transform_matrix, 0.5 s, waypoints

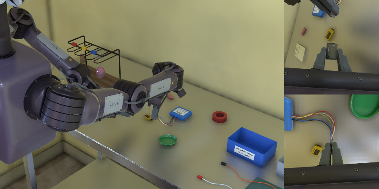R 653 -40 57, -4 16 -99, -93 -37 -3, 4. L 598 55 67, 74 -20 -65, -68 -27 -69, 24. Camera -547 -1046 1067, 64 58 -50, 66 -75 -1
right matrix: 0.371 -0.928 -0.037 0.653 -0.914 -0.372 0.163 -0.040 -0.165 -0.027 -0.986 0.057; gripper: 0.004
left matrix: 0.035 -0.676 0.736 0.598 -0.943 -0.266 -0.199 0.055 0.330 -0.688 -0.647 0.067; gripper: 0.024

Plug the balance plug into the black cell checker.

right matrix: 0.571 -0.816 -0.090 0.655 -0.777 -0.573 0.261 -0.016 -0.265 -0.079 -0.961 0.067; gripper: 0.000
left matrix: -0.038 -0.400 0.916 0.596 -0.998 0.052 -0.019 0.040 -0.040 -0.915 -0.401 0.079; gripper: 0.000
